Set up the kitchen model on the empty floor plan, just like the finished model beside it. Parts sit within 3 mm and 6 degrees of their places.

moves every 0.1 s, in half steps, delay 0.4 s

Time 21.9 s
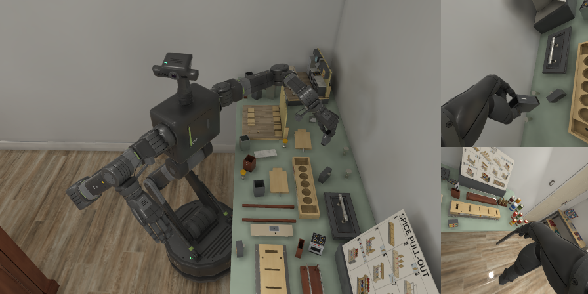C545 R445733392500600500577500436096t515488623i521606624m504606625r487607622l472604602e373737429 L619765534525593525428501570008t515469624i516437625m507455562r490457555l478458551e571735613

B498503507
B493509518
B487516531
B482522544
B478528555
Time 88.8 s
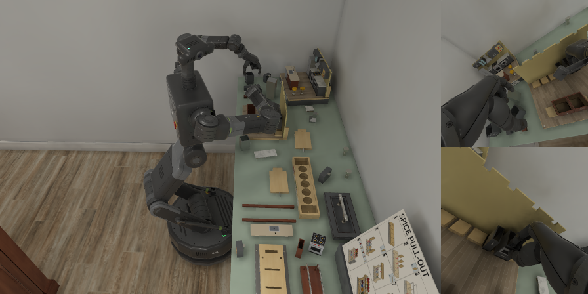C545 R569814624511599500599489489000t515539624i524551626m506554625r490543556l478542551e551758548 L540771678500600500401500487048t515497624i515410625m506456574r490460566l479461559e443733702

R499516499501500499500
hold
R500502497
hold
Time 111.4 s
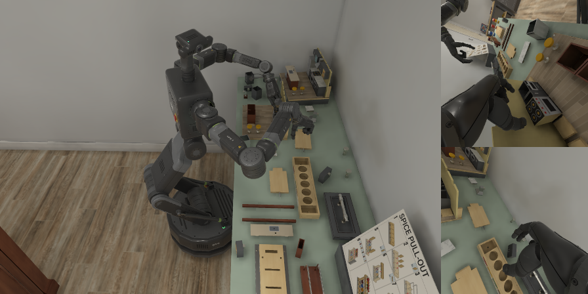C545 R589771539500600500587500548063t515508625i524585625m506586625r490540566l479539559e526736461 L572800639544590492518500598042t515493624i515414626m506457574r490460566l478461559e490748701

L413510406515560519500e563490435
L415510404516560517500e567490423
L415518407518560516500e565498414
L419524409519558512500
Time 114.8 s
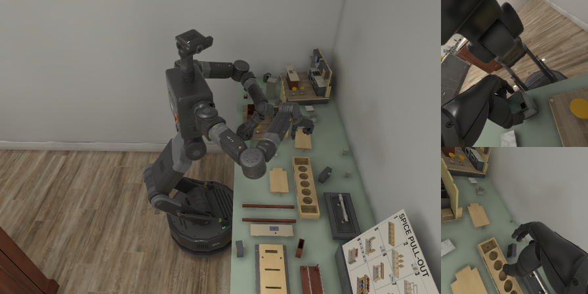C545 R589771539500600500587500548063t515508625i524585625m506586625r490540566l479539559e526736462 L525821588500600500597500525028t515483624i515424625m506456566r491460559l479461553e520754658

L509436571500434500500r500498499l500499499
L509450571500432500500e438468597
L509466571500432500500e431470593
L509476571500432500500
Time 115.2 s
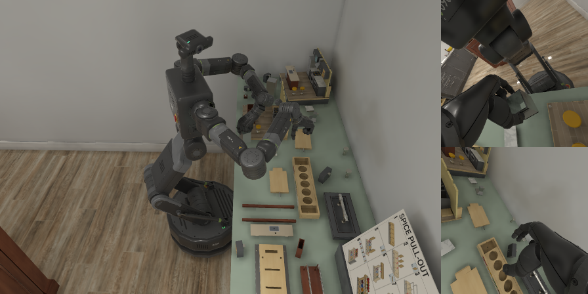C545 R589771539500600500587500548063t515508625i524585625m506586625r490540566l479539559e526736462 L526810592500600500593500537028t515483624i515424625m506456564r490459557l479459552e517747668

L509482571500432500500
L509482571500432500500
L509484574500432500500e415482564
L508486572500432500500e414482557
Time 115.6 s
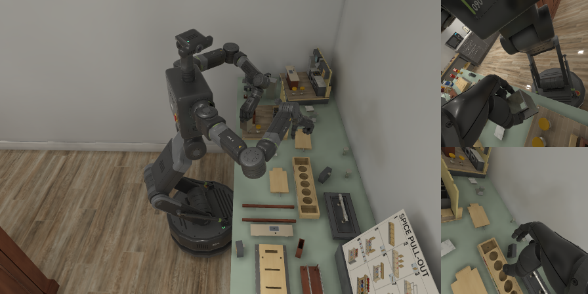C545 R589771539500600500587500548063t515508625i524585625m506586625r490540566l479539559e526736461 L529798607500600500563500578028t515483624i515424625m506455563r490457556l478458551e505740688

L509488571500434500500e417480549
L509494571500432500500e418486542
L509496571500432500500e418488536
L509498571500432500500e421492530
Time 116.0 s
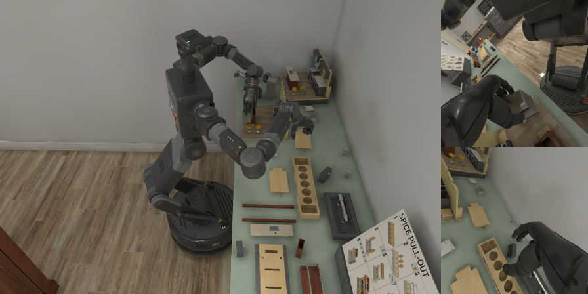C545 R589771539500600500587500548063t515508625i524585625m506586625r490540566l479539559e526736461 L531795619500600500526500597028t515483624i515424625m506455563r490457556l478458551e489737702

L511498572501434499500e429488523
L509500571501434499500e436494517
L511498570500434500500e437494515
L509498571500432500500e446496510
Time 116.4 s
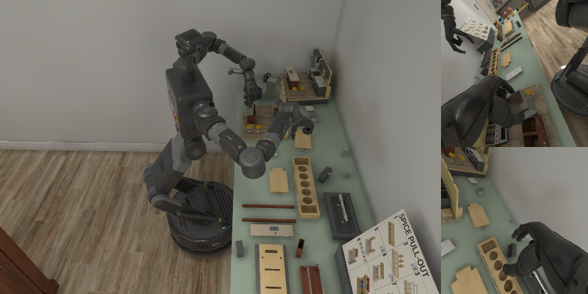C545 R589771539500600500587500548063t515508625i524585625m506586625r490540566l479539559e526736461 L533794635500600500474500596028t515483624i515424625m506455563r490457556l478458551e473734711

L511500572500430500500e450496509
L511498570500432500500
L511498570500432500500
L511498570500432500500
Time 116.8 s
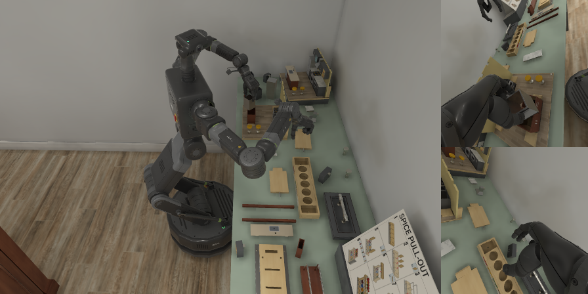C545 R589770539500600500587500548063t515508625i524585625m506586625r490540566l479539559e526736461 L535794649500600500434500575028t515483624i515424625m506455563r490457556l478458551e459733715

L510518563500438500500
L507550548500454500500
L505574526501474499500
L501578507501488499500
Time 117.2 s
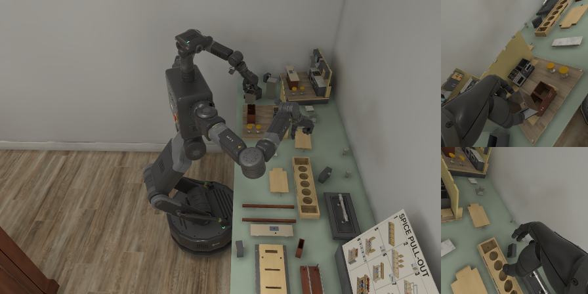C545 R588771539500600500587500548063t515508625i524585625m506586625r490540566l479539559e526736461 L537794663500600500407500537028t515483624i515424625m506455563r490457556l478458551e451733716

L500564494e520518498
L499544490e517510498
L499526493
L499514499
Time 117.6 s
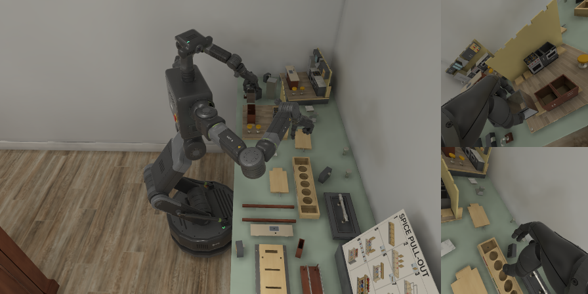C545 R588771539500600500587500548063t515508625i524585625m506586625r490540566l479539559e526736461 L539802673500600500400500505028t515483624i515424625m506455563r490457556l478458551e449736716

hold
L500500500
hold
hold
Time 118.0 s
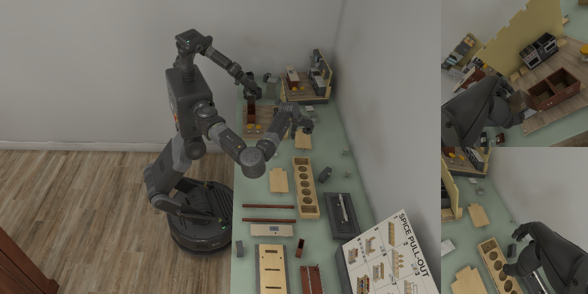C545 R589771539500600500587500548063t515508625i524585625m506586625r490540566l479539559e526736461 L539812672501600500400501504028t515483624i515424625m506455563r490457556l478458551e453739716

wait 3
L500498500
hold
hold
L502506493499500501500
L503514489497502503500
L502520490
L500520494499502501500
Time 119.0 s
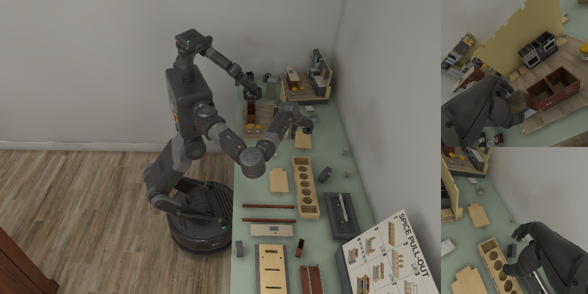C545 R588771539500600500587500548063t515508625i524585625m506586625r490540566l479539559e526736461 L539813672501600500400501504028t515483624i515424625m506455563r490457556l478458551e453740716

L499518499
L500514500
L499508501
hold
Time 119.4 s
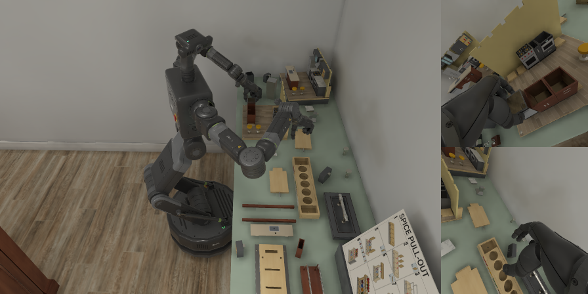C545 R588771539500600500588500548063t515508625i524585625m506586625r490540566l479539559e526736461 L540815670499600499400500505028t515483624i515424625m506455563r490457556l478458551e455740716

Lt500482497
hold
hold
Lt500491499i501509499
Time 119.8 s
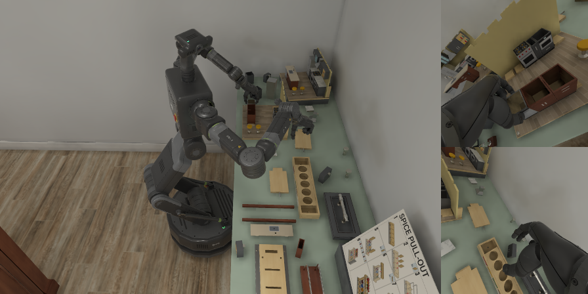C545 R588771539500600500587500548063t515508625i524585625m506586625r490540566l479539559e526736461 L540818670499600499400499505028t515483624i515424625m506455563r490457556l478458551e456742715

L500500500t501500500i500501500
L500498500t500501500i500499500
Lt500501500i500498500
L500496500t500502500i500498500
L500490500t500502500i500498500
L499468501t500505500i500495500m500501504r500500503l500501503
L498448510m500501507r500501504
L497442549500494497500m500501507r500503505l501502506
L495452590500490497500t500501500m500500506r500502505l500501503
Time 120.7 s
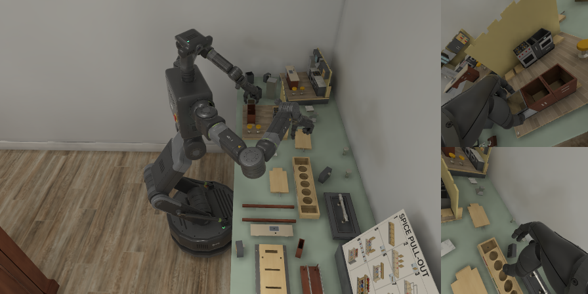C545 R588771539500600500587500548063t515508625i524585625m506586625r490540566l479539559e526736461 L540818670499600499400499505032t515485625i515421625m506455563r490457556l478458551e456742715

L493466612500488497500m500500504r500500504l500500503
L494478607500488497500m500500503r500499503l500500502
L495494585500490497500r500500502
L497502561500492497500r500500502
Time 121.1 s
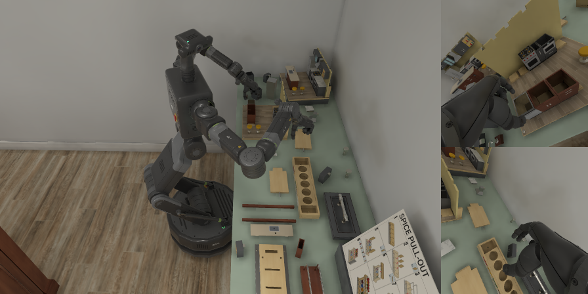C545 R589771539500600500587500548063t515508625i524585625m506586625r490540566l479539559e526736461 L540810673500600499400500504038t515490625i515417625m506457569r490459560l478460555e452739716

L499504531r500501501l501500501
L500500511
Lr500500501
Ll500501501
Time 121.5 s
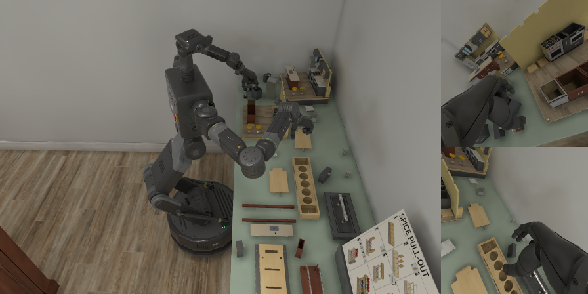C545 R588770539500600500587500548063t515508625i524585625m506586625r490540566l479539559e526736461 L538805693502600499400502496039t515491625i515416625m506457574r490459565l478460558e441737716

hold
Li501499500m500500501
Lt500505501i502493501m499499512
Lt500513501i505485501m499485535
Lt500518499i506485500m499463546
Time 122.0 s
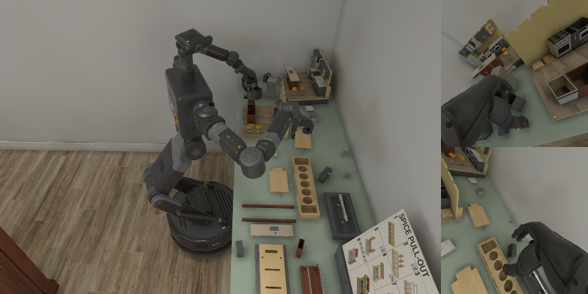C545 R588771539500600500588500548063t515508625i524585625m506586625r490540566l479539559e526736461 L538806697503600499400503494039t515491625i515416625m506457574r490460566l479461560e439738716

Lt500515497i506487497m501443535
Li504493498m501457515
Lm501473502
hold
hold
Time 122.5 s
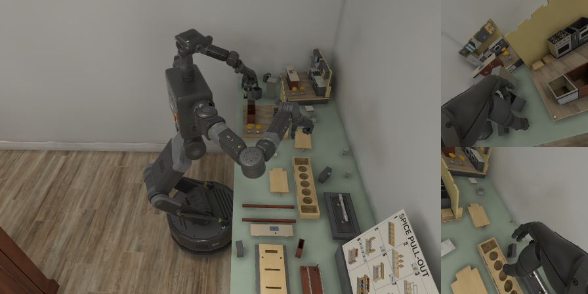C545 R588771539500600500587500548063t515508625i524585625m506586625r490540566l479539559e526736461 L538806697503600499400503494066t515503625i519401626m505443611r490459566l479461560e439738716

hold
hold
hold
hold
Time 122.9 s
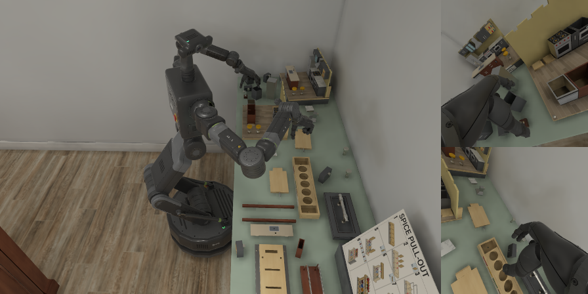C545 R588771539500600500587500548063t515508625i524585625m506586625r490540566l479539559e526736461 L538806697503600499400503494096t515512623i523396625m506395626r490459566l479461560e439738716

L498490524501498499500t500492502i500503501m500502500
L496482554501494499500t500487502i500508501m500507500
L495478593502490496500t500484501i500512500m500512500e476490501
L494484616500486494500t500488500m500512500
L493494633500484494500t500490500i501504498m500512500
L492508637502484496500t500488500i501506499m500512500
L492520634502486496500t500485500i500511500m500512500
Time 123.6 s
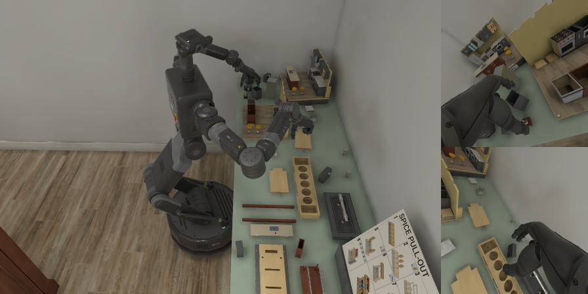C545 R588771539500600500587500548063t515508625i524585625m506586625r490540566l479539559e526736461 L538805702503600500400503492091t515505624i523400626m506397625r490459566l479461560e438738716

L494528630502486496500i500513500m500512500
L494534613502488496500t500491500i500512500m500512500
L495536593504490496500t500491500i500512500m500512500
L495530565503492497500t500492500i500512500m500512500
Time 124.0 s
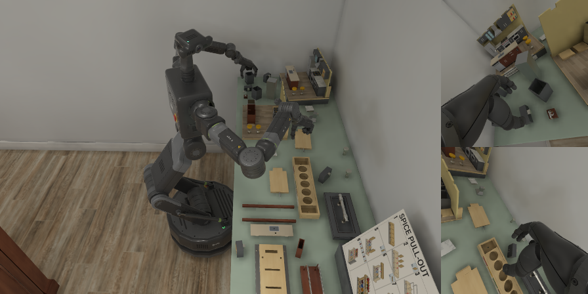C545 R588770539500600500587500548063t515508625i524585625m506586625r490540566l479539559e526736461 L537803723506600500401506484066t515491625i524409625m506411625r490459566l479461560e435737716

L497522544503494497500t500497500i500510500m500506500
L499510523t500497500i500505500m500504500
L500506508t501497499i500501500m500502499r500500499
Lt501491498i499502499m500505498r500500498l500500498
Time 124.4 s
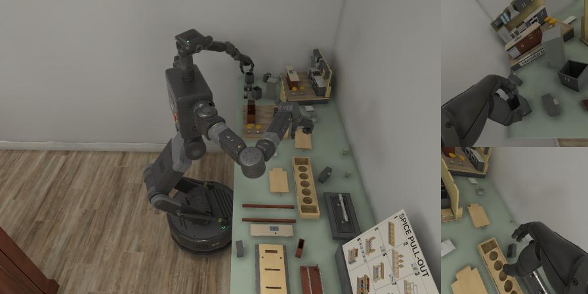C545 R588771539500600500587500548063t515508625i524585625m506586625r490540566l479539559e526736461 L536810749509600502404509475033t515475625i524427625m506429626r490459566l479461560e439739716

Lt500499500i500501500m501500500r500501500l501500500
Lr500500501
Lm500498501l500500501
Lt500502500
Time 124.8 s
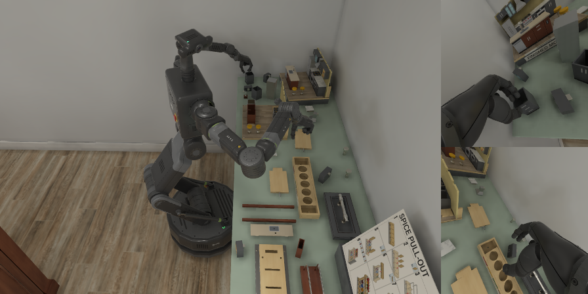C545 R588771539500600500587500548063t515508625i524585625m506586625r490540566l479539559e526736461 L535813756510599503405511472020t515471625i524436625m506436626r490459566l479461560e442741716

hold
hold
hold
hold
hold
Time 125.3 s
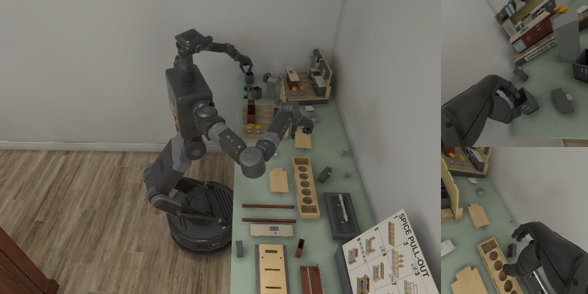C545 R588771539500600500587500548063t515508625i524585625m506586625r490540566l479539559e526736461 L535814756510599503405511472017t515469624i524436625m506437625r490460566l479461560e442741716

hold
L500514500
L501528499500498500500t500498500i500503500m500503500e514504500
L501536499t500496500i500505500m500505500e520504501
L503530497t500496500i500505500m500505500e517506500
L501520499t500496500i500505500m500505500e511508500
Lt500496500i500505500m500505500e503508500
Lt500496500i500506500m500505500
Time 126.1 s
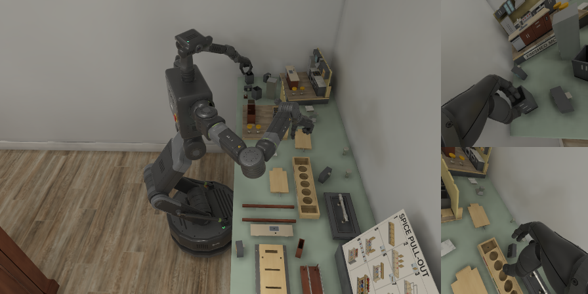C545 R588771539500600500587500548063t515508625i524585625m506586625r490540566l479539559e526736461 L535817756510599503405511471016t515469624i524438625m506438625r490460566l479461560e443742716

Lt500496500i500506500m500505500
Lt500496500m500504500
Lt500497499i499502499m500502499r500500499
Lt501490496i498504497m500504497r500500497l500499498
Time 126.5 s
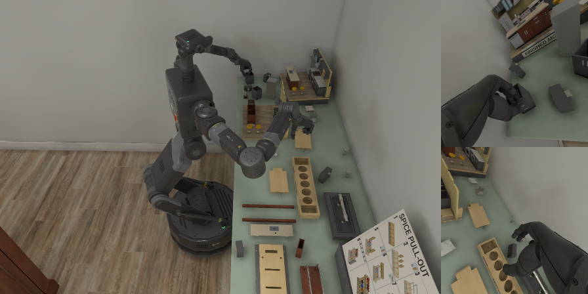C545 R588771539500600500587500548063t515508625i524585625m506586625r490540566l479539559e526736461 L536821756510599503405511471004t515464624i524444626m506445626r490460566l479461560e445743716

Lt502484494i498507497m499506496l501500497
Lt502484494i498507497m499507496r500500497l501499497
L499484493i498508497m499508496r500500497l501499497
L499460487r500500497
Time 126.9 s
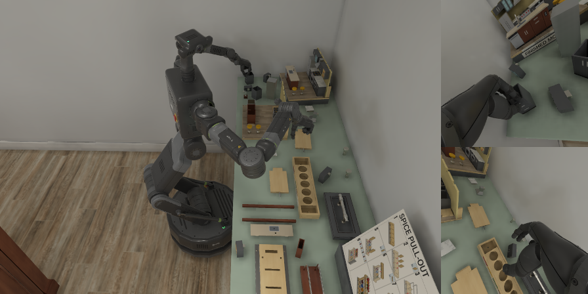C545 R588771539500600500587500548063t515508625i524585625m506586625r490540566l479539559e526736461 L536821756510599503405511471000t515463625i524448626m506447626r490460566l479461560e445743716

L498436460500500500500i498508497r500500497l500500498
L496424424499502501500r500500497l500500498
L496424391499506501500
L495430375500512500500r500499497l500499498
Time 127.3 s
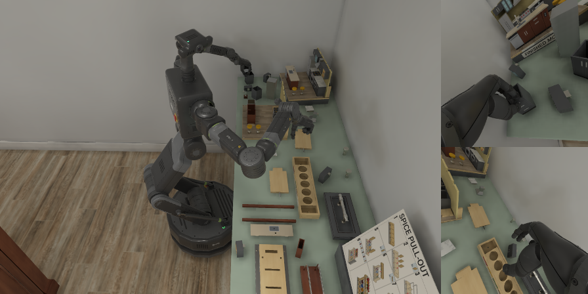C545 R588771539500600500587500548063t515508625i524585625m506586625r490540566l479539559e526736461 L536819755510599503405511471000t515461624i524448625m506448625r490460562l479460556e445743716

L495444367500516500500
L495460364499518501500
L507476364499518501500t501485494r499499499l500499499
L526488365499518501500e531490507
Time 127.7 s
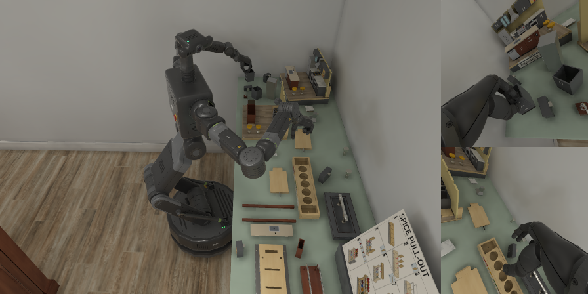C545 R588771539500600500587500548063t515508625i524585625m506586625r490540566l479539559e526736461 L535807743510599502404510473000t515461624i523448626m506448625r491460559l479460553e436738716

L550498373497518503500e565486507
L568502377499518501500r500499499e596486505
L577508383499518501500e608492500
L582512383499518501500e618492493
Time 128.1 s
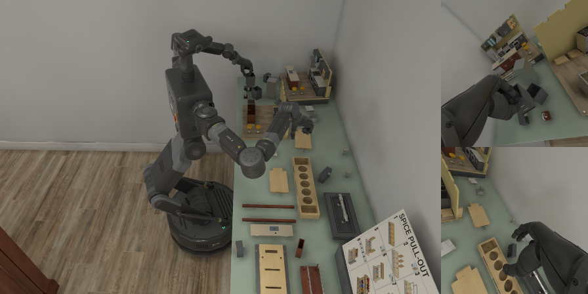C545 R588770539500600500587500548063t515508625i524585625m506586625r490540566l479539559e526736461 L536798713510599502402510485000t515461624i523448626m506448625r490458557l478458552e430737715

L582516386499514501500
L578524388
L574532397499504499500
L563540415
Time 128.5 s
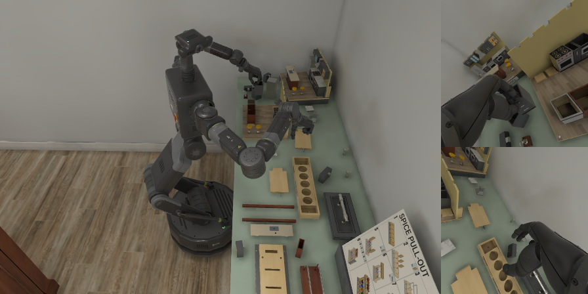C545 R588771539500600500587500548063t515508625i524585625m506586625r490540566l479539559e526736461 L549799689509600500400509497000t515461624i523448626m506448625r490457556l478458551e446735716

L548540443e574520468
L531536471e547516477
L517526489e526514487
L506516497
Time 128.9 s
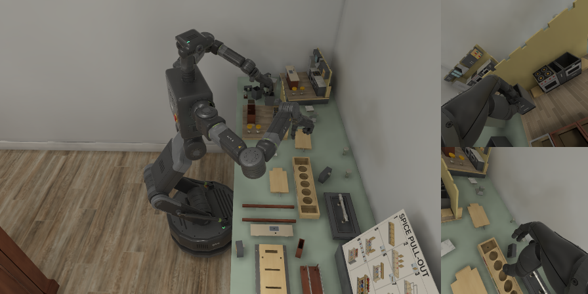C545 R589771539500600500588500548063t515508625i524585625m506586625r490540566l479539559e526736461 L563804670508600499400508502000t515461624i523448625m506448625r490457556l478458551e470736712

hold
L499500501
hold
hold
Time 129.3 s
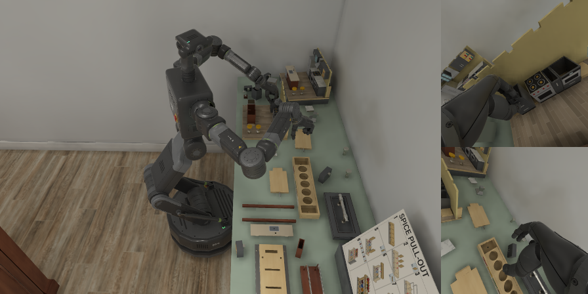C545 R589771539500600500587500548063t515508625i524585625m506586625r490540566l479539559e526736461 L571812662508600499400508503000t515461624i523448626m506448625r490457556l478458551e481740707

hold
L503504494500502497500
L509512489500504494500
L509518486500504494500
L506518492500504497500
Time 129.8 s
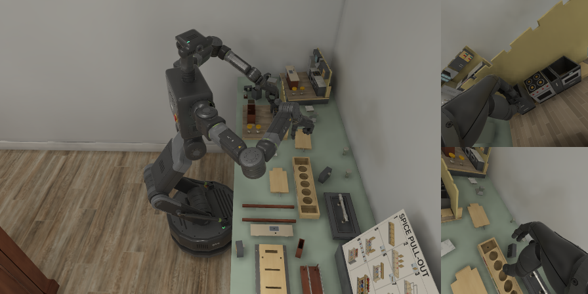C545 R589771539500600500587500548063t515508625i524585625m506586625r490540566l479539559e526736461 L571813661509600499400509503000t515461624i523448625m506448625r490457556l478458551e482741707

L503518494
L500518500
L499512501
hold
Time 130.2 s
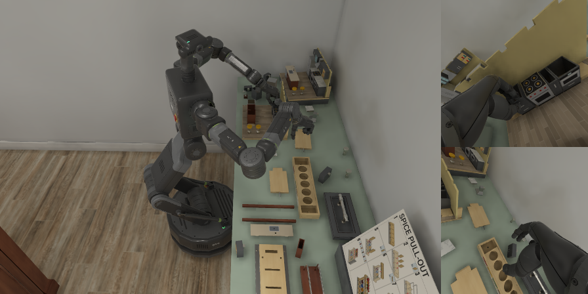C545 R589771539500600500588500548063t515508625i524585625m506586625r490540566l479539559e526736461 L573815659511599499401511505000t515461624i523448625m506448625r490457556l478458551e483743706

hold
hold
L497496500t500492498i499504499m500503499
Lt500500501i500501500m500501500
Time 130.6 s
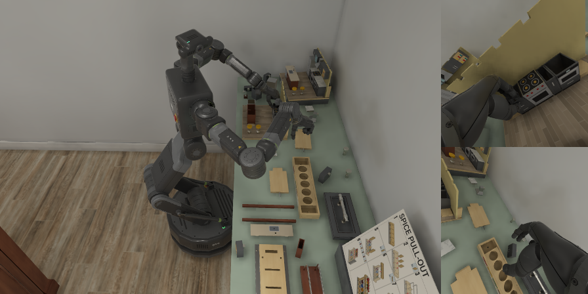C545 R589771539500600500587500548063t515508625i524585625m506586625r490540566l479539559e526736461 L573819659511599499401511506000t515461624i523448625m506448625r490457556l478458551e484745705

L499496501t500501500i500499500m500499500
L499496501t500501499i500498499m500498499
L499494501t500501499i500497499m500498499
L499488501t500502500i500497500m500497500
L499468501t500505500i500493500m500493500r500500503l500502502
L499442501t500504500i500496500m500495500l500502503
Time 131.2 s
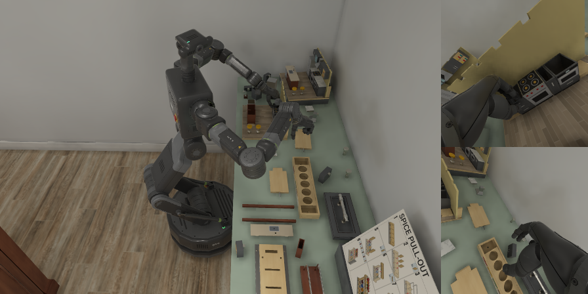C545 R589771539500600500587500548063t515508625i524585625m506586625r490540566l479539559e526736461 L573818659511599498401511506001t515463625i524447626m506447626r490457556l478458551e484745705

L499406501t500505500i500494500m500494500r500501503l501503504e487448510
L493388507500504500500t500502500r500502506l501501505e478434512
L478402540500518500500e454436521
L463438574501532501500t500501500r500500503e430454531
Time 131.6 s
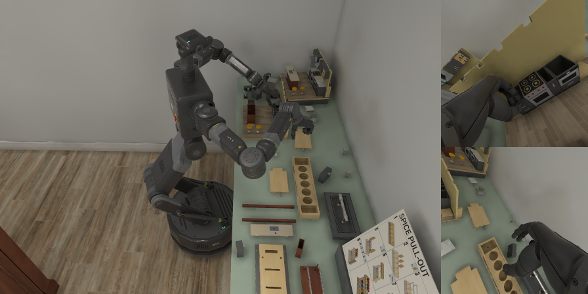C545 R589771539500600500587500548063t515508625i524585625m506586625r490540566l479539559e526736461 L573816659511599498401511506007t515465624i523443625m506443625r490458557l478459552e483744706

L456482594500538500500r500500502l500500502e424478530
L461508592499540499500r500500502
L462526588500538500500e441532520
L461530587500540500500e451560516
